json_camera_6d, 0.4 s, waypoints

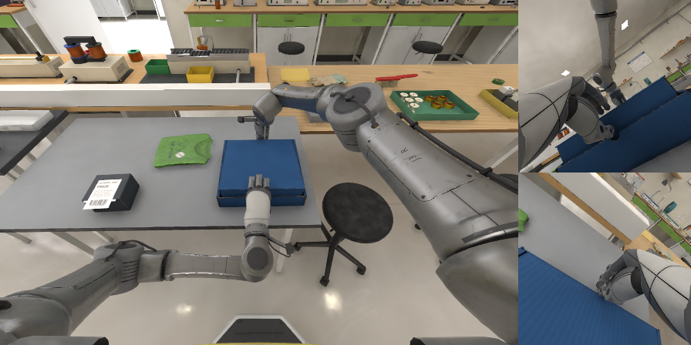R 6 -146 887, 0 68 73, 0 -73 68, 0, tips 19 50 133, 26 60 136, 6 55 135, -12 55 131. L 10 54 655, 0 -28 96, 0 96 28, 31, tips 15 -27 134, 25 -75 135, 7 -75 136, -12 -75 131. Base. Head 0 49. Camera 623, 0 -66 -75
{"right": {"position": [0.006, -0.146, 0.887], "rotation": [-1.000, 0.000, -0.005, -0.003, -0.729, 0.684], "gripper": 0.000, "thumb": [0.019, 0.050, 0.133], "index": [0.026, 0.060, 0.136], "middle": [0.006, 0.055, 0.135], "ring": [-0.012, 0.055, 0.131]}, "left": {"position": [0.010, 0.054, 0.655], "rotation": [1.000, -0.003, -0.001, 0.003, 0.961, 0.277], "gripper": 0.031, "thumb": [0.015, -0.027, 0.134], "index": [0.025, -0.075, 0.135], "middle": [0.007, -0.075, 0.136], "ring": [-0.012, -0.075, 0.131]}, "base": [0.000, 0.000, 0.000], "head": [0.001, 0.850]}

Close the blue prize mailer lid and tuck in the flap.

{"right": {"position": [0.006, -0.145, 0.888], "rotation": [-1.000, 0.002, -0.005, -0.005, -0.730, 0.683], "gripper": 0.000, "thumb": [0.019, 0.050, 0.131], "index": [0.025, 0.056, 0.135], "middle": [0.006, 0.053, 0.134], "ring": [-0.012, 0.055, 0.131]}, "left": {"position": [0.010, 0.056, 0.655], "rotation": [1.000, -0.002, -0.003, 0.003, 0.982, 0.187], "gripper": 0.032, "thumb": [0.015, -0.027, 0.134], "index": [0.025, -0.074, 0.135], "middle": [0.007, -0.074, 0.136], "ring": [-0.012, -0.074, 0.131]}, "base": [0.000, 0.000, 0.000], "head": [0.007, 0.854]}
